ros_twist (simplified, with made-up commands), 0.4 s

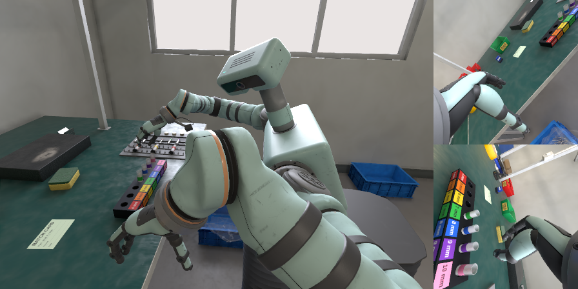R 613 -37 129, 46 -6 -89, 55 80 24, 14, tips 13 21 104, 13 59 106, 6 37 62. L 355 434 194, 0 0 -100, -100 0 0, 81, tips 13 10 103, 18 -89 104, 3 -90 105. Base. Camera 224 648 494, 17 -88 -44, -98 -19 1

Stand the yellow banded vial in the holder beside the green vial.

right_twist: {linear: {x: 0.043, y: -0.169, z: -0.024}, angular: {x: 0.76, y: 0.65, z: -0.55}}
right_gripper: {position: 0.014}
right_thumb: {thumb_x: 0.000, thumb_y: 0.000, thumb_z: 0.000}
right_index: {index_x: 0.000, index_y: 0.000, index_z: 0.000}
right_middle: {middle_x: 0.000, middle_y: 0.000, middle_z: 0.000}
left_twist: {linear: {x: 0.000, y: 0.000, z: 0.000}, angular: {x: 0.00, y: 0.00, z: 0.00}}
left_gripper: {position: 0.081}
left_thumb: {thumb_x: 0.000, thumb_y: 0.000, thumb_z: 0.000}
left_index: {index_x: 0.000, index_y: 0.000, index_z: 0.000}
left_middle: {middle_x: 0.000, middle_y: 0.000, middle_z: 0.000}
cmd_vel: {linear: {x: 0.000, y: 0.000}, angular: {z: 0.000}}
